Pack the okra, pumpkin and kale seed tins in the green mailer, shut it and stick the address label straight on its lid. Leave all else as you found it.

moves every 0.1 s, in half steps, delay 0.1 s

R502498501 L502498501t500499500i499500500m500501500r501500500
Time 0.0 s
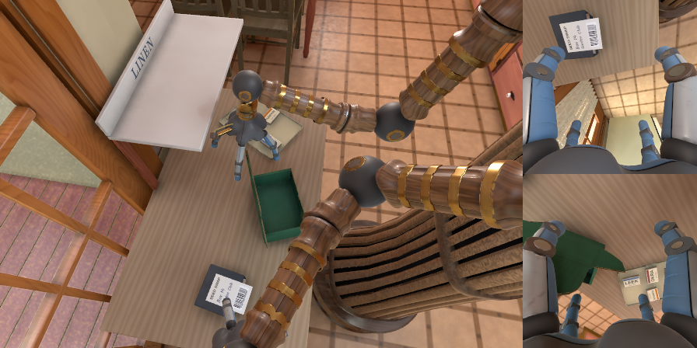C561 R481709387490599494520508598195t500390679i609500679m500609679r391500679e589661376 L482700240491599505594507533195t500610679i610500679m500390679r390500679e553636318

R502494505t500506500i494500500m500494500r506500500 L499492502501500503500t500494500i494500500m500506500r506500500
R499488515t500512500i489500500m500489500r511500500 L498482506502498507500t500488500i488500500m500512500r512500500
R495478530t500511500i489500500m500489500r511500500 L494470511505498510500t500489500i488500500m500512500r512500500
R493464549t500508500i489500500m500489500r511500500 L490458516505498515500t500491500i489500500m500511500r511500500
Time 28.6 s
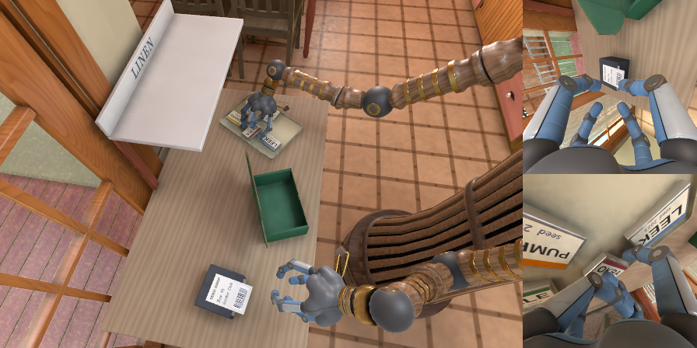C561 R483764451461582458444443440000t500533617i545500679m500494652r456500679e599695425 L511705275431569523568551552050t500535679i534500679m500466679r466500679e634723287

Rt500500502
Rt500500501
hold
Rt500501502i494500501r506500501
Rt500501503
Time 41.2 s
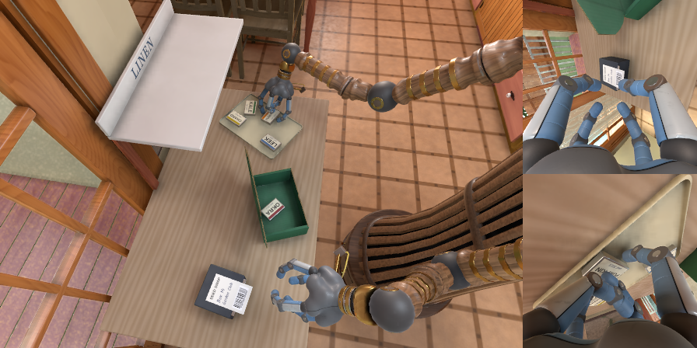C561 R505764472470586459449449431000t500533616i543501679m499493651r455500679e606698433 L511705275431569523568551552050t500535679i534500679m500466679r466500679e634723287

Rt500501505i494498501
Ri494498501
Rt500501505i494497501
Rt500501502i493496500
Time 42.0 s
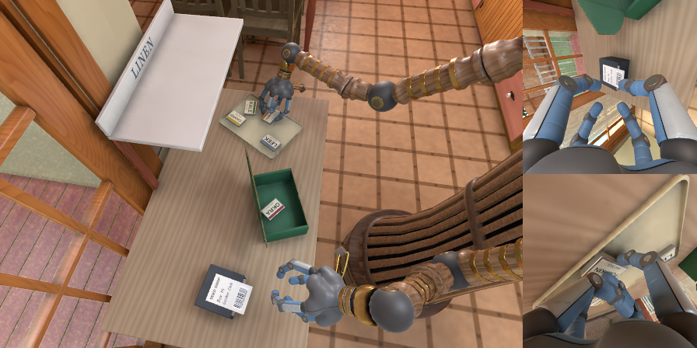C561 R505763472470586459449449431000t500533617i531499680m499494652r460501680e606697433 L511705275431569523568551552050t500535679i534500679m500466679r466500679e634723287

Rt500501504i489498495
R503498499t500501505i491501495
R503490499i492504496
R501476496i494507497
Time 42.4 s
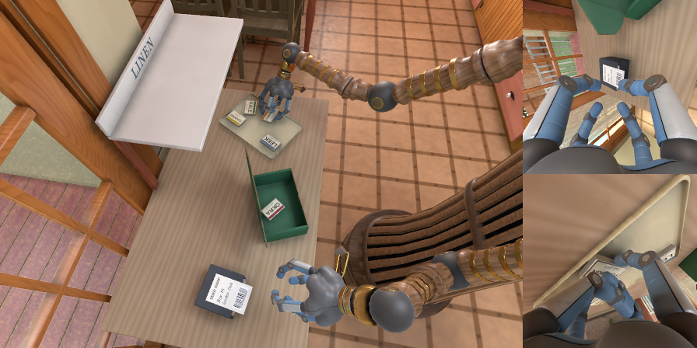C561 R506763472470586459449449431000t500533617i527497678m499494652r457501682e606698433 L511705275431569523568551552050t500535679i534500679m500466679r466500679e634723287

R501450492t500500502i497509499
R502430484i500507500
R500430458500502500500
R500440430500504500500
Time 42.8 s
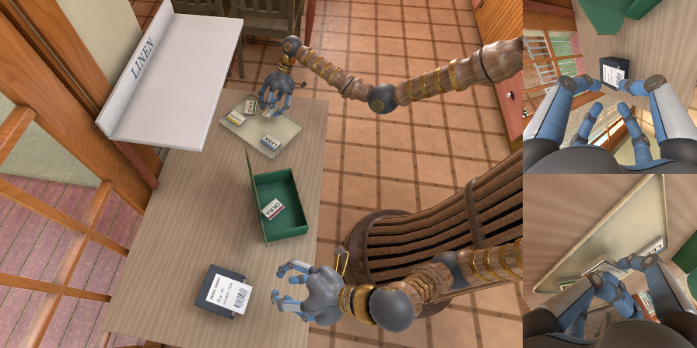C561 R505752470469586459449449431000t500533617i529507678m499493652r457500681e607698432 L511705275431569523568551552050t500535679i534500679m500466679r466500679e634723287

R500454406500504500500t500501503i501491501
R501468396498504499500t500501504e515528442
R500474394498504499500t500501505i500491501e517526442
R500476394498506499500i498492499e520522450
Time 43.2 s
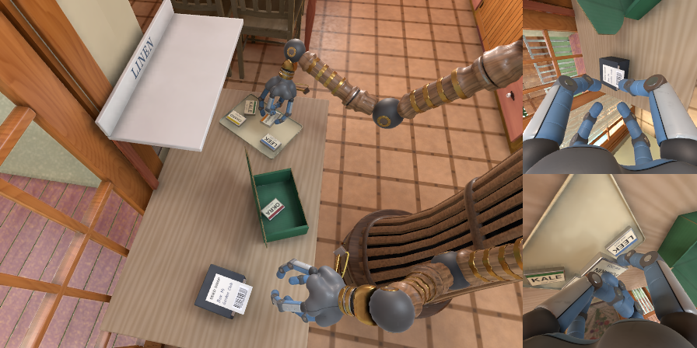C561 R505743449468586461446450432000t500533616i532499680m499493651r459500681e611705420 L511705275431569523568551552050t500535679i534500679m500466679r466500679e634723287

R502474394498506499500t500501505i495495498e521518454
R501474396497504501500t500501502i493500497
R501478396497504501500
R502480394500506500500
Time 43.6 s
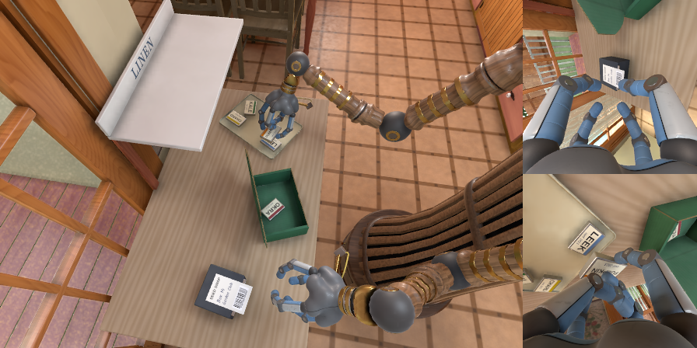C561 R505738426466586462443449435000t500533617i531494679m499494652r459500681e616710409 L511705275431569523568551552050t500535679i534500679m500466679r466500679e634723287

R502482394500506500500
R504484395498504499500
R504488395498504499500
R506492394500506500500
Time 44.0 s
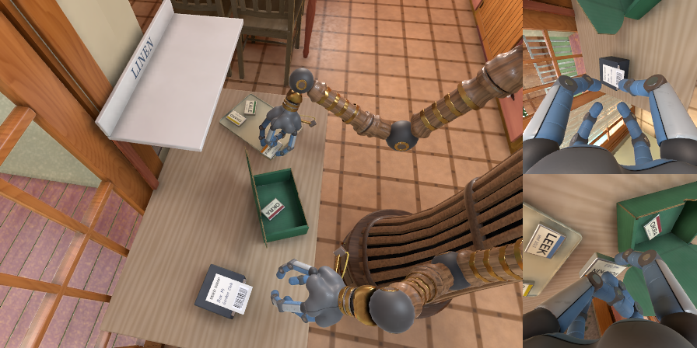C561 R505734403465587464440450438000t500533616i530495679m499494652r459500681e621713401 L510705274431569523568551552050t500535679i534500679m500466679r466500679e634723287

R508496395500506500500
R508498395497504501500
R508500395497504501500
R510504395500506500500
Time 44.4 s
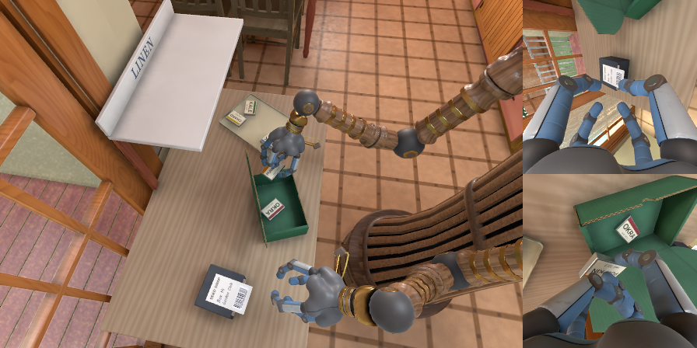C561 R506734380463586466437450441000t500533617i530495679m499494652r459500681e626716395 L511705274431569523568551552050t500535679i534500679m500466679r466500679e634723287

R509510399500506500500
R506518407500504500500
R502538435
R498558465499502502500
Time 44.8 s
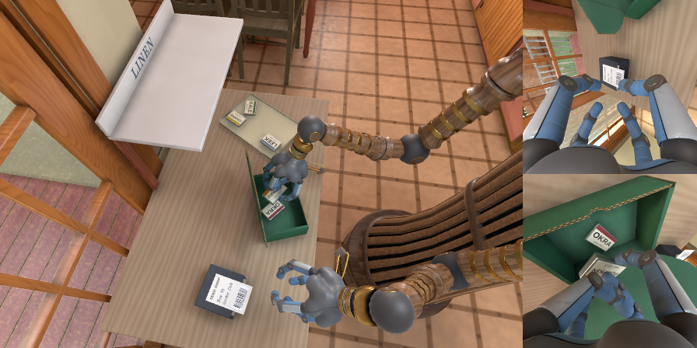C561 R507738358463587468435451443000t500533616i530495679m499494652r459500681e629717389 L511705274431569523568551552050t500535679i534500679m500466679r466500679e634723287

R494568487
R494568498
R495560502
R496550505
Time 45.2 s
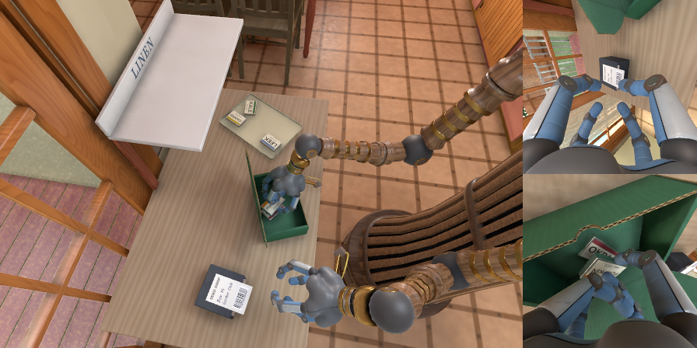C561 R505753354462587468434450443000t500533617i530495679m499494652r459500681e632718389 L510705274431569523568551552050t500535679i534500679m500466679r466500679e634723287

R499534504
R501520503
R504510501
hold
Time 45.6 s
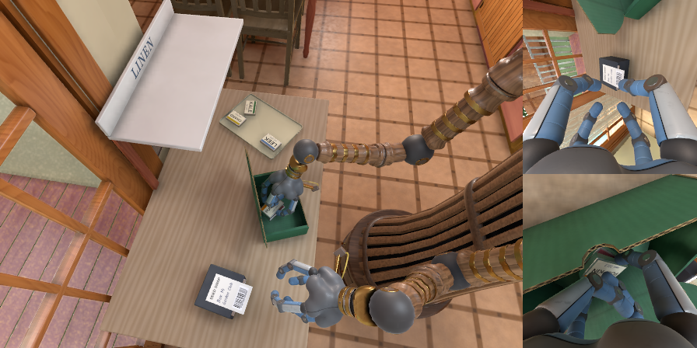C561 R504760355462587468435450443000t500533617i530495679m499494652r459500681e633718389 L510705274431569523568551552050t500535679i534500679m500466679r466500679e634723287

hold
hold
hold
hold
R501498503
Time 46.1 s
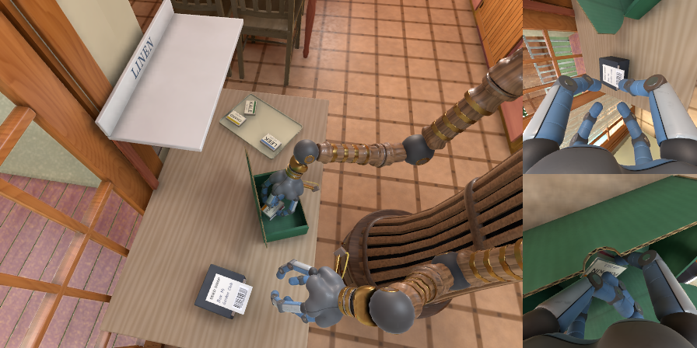C561 R505760355462587468435450443000t500533617i530495679m499494652r459500681e634718390 L510705274431569523568551552050t500535679i534500679m500466679r466500679e634723287

R502498505
hold
hold
Rt500501503i500508500
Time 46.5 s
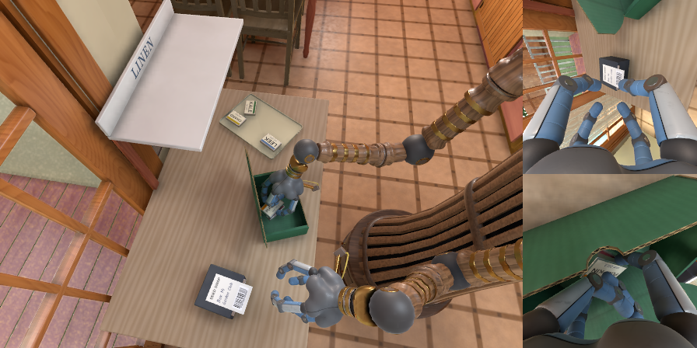C561 R505760355462587468435450443000t500533617i530495679m499494652r459500681e634718390 L510705274431569523568551552050t500535679i534500679m500466679r466500679e634723287

Rt500501504i500509500
Rt500501505i506501499r492500500
Ri506493499r494500499
R502498501i506491499r494500499
